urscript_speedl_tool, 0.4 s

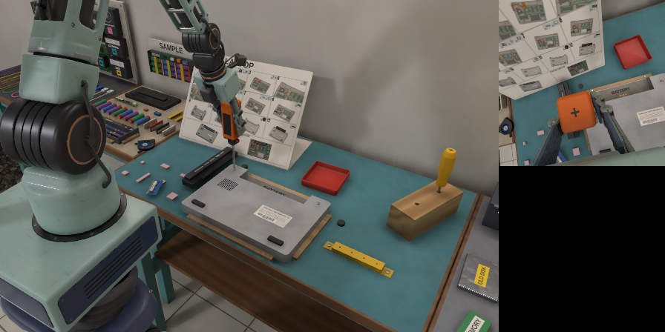R -54 530 977, 20 94 29, 81 1 -59, 41. Base. Camera 709, -1 56 83, 100 2 0

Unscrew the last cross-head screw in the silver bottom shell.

speedl(in_tool([0.018, 0.001, -0.037, 0.00, 0.00, 0.00]), a=5)
rq_move(196)
set_base([0.000, 0.000, 0.000])
